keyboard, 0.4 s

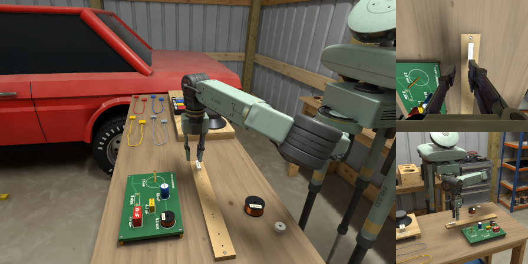R -3 423 689, 0 100 -1, 98 1 18, 27. Base. Camera 512, 1 44 90, 100 -3 0

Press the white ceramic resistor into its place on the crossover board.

> d14 f25 w25
